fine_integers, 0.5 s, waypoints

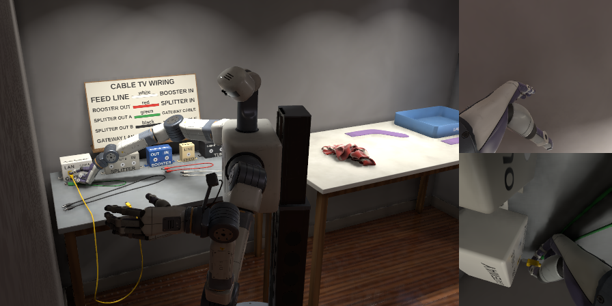R 811 -467 41, 100 -6 -2, -2 10 -99, 0, tips 14 38 124, 16 61 126, 7 45 62, -10 43 55, -22 42 51. L 370 502 385, 75 -66 1, -66 -75 -9, 96, tips 15 12 123, 21 -106 124, 4 -106 125, -13 -107 122, -28 -104 102. Base. Camera 197 1399 849, -6 -93 -36, -100 6 0
81053,-46682,4117,-11212,13138,-11706,11,1441,3752,12446,1589,6055,12594,664,4471,6205,-994,4304,5547,-2191,4181,5052,37016,50171,38535,17843,-7736,18696,9600,1502,1196,12309,2111,-10563,12424,400,-10617,12531,-1257,-10692,12153,-2816,-10436,10223,0,0,0

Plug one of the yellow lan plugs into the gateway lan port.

81189,-46688,4199,-11105,13476,-11761,0,1563,4815,12122,1749,4915,12251,660,4480,6210,-1003,4320,5507,-2153,4183,5062,37014,50169,38537,17843,-7736,18697,9600,1501,1195,12310,2111,-10563,12425,400,-10616,12531,-1257,-10692,12153,-2816,-10435,10223,-6,5,-1
